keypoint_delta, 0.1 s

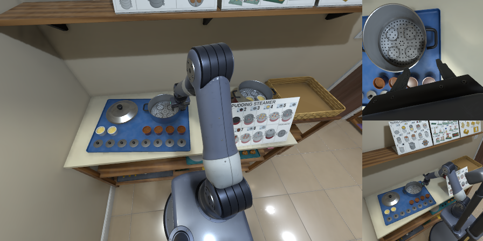R -13 661 571, -7 96 29, 97 0 25, 70. Base. Head -6 54. Camera 1593, 0 81 58, 100 0 0

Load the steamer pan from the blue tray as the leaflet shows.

R451506489495499489489499508 B500500500 E500500
